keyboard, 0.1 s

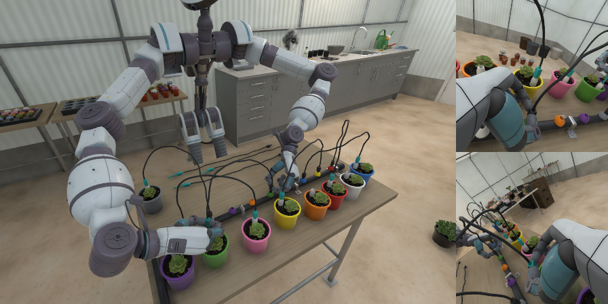R -71 496 395, 30 51 80, 92 6 -38, 0, tips 23 44 133, 27 72 136, 9 56 78. L 156 572 608, -67 66 -34, -46 -1 89, 0, tips 26 -43 133, 27 -71 136, 9 -56 78. Base. Camera 637, -2 54 84, 100 3 0

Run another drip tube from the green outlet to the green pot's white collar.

R> f2 L> f1
